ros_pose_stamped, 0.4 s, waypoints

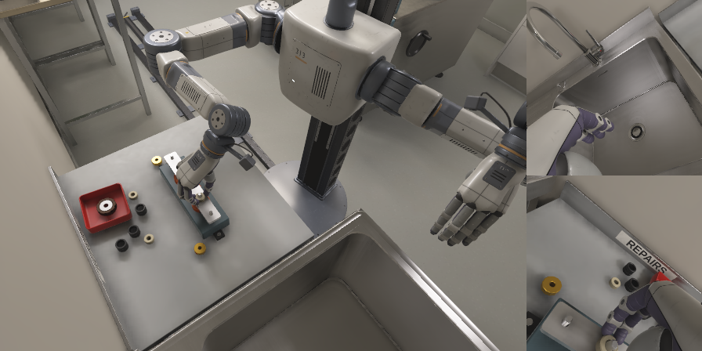R 573 9 933, 0 0 -100, 98 -22 0, 17, tips 15 30 124, 23 62 125, 6 61 125, -10 43 56, -22 42 51. L 323 480 1110, 0 0 -100, -100 0 0, 96, tips 15 12 123, 21 -106 124, 4 -106 125, -13 -107 122, -28 -104 102. Base. Camera 833 411 1673, -46 -36 -81, -67 74 5
right_pose: {position: {x: 0.5733, y: 0.0090, z: 0.9325}, orientation: {x: -0.780, y: -0.626, z: 0.000, w: 0.000}}
right_gripper: {position: 0.0166}
right_thumb: {thumb_x: 0.0151, thumb_y: 0.0297, thumb_z: 0.1241}
right_index: {index_x: 0.0233, index_y: 0.0618, index_z: 0.1250}
right_middle: {middle_x: 0.0061, middle_y: 0.0608, middle_z: 0.1250}
right_ring: {ring_x: -0.0101, ring_y: 0.0434, ring_z: 0.0557}
right_little: {little_x: -0.0218, little_y: 0.0417, little_z: 0.0509}
left_pose: {position: {x: 0.3231, y: 0.4804, z: 1.1102}, orientation: {x: -0.707, y: 0.707, z: 0.000, w: 0.000}}
left_gripper: {position: 0.0960}
left_thumb: {thumb_x: 0.0150, thumb_y: 0.0120, thumb_z: 0.1231}
left_index: {index_x: 0.0211, index_y: -0.1057, index_z: 0.1242}
left_middle: {middle_x: 0.0040, middle_y: -0.1062, middle_z: 0.1253}
left_ring: {ring_x: -0.0126, ring_y: -0.1069, ring_z: 0.1215}
left_little: {little_x: -0.0282, little_y: -0.1044, little_z: 0.1022}
base: {forward: 0.0000, left: 0.0000, turn_left: 0.000}

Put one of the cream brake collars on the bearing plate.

right_pose: {position: {x: 0.5732, y: 0.0090, z: 0.9365}, orientation: {x: -0.780, y: -0.626, z: 0.006, w: -0.004}}
right_gripper: {position: 0.0332}
right_thumb: {thumb_x: 0.0152, thumb_y: 0.0195, thumb_z: 0.1244}
right_index: {index_x: 0.0235, index_y: 0.0719, index_z: 0.1257}
right_middle: {middle_x: 0.0061, middle_y: 0.0728, middle_z: 0.1253}
right_ring: {ring_x: -0.0101, ring_y: 0.0424, ring_z: 0.0577}
right_little: {little_x: -0.0211, little_y: 0.0408, little_z: 0.0516}
base: {forward: -0.0001, left: -0.0003, turn_left: 0.000}
